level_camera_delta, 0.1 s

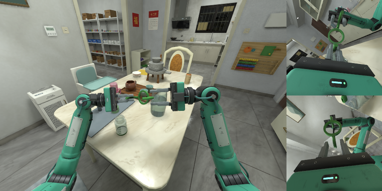R 41 230 362, -99 11 8, 6 88 -47, 40. L -58 268 421, 99 -3 11, 8 86 -50, 10. Base. Camera 1264, 0 52 85, 100 0 0

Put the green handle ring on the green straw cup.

R492502500500500500500 L500500500500500500490
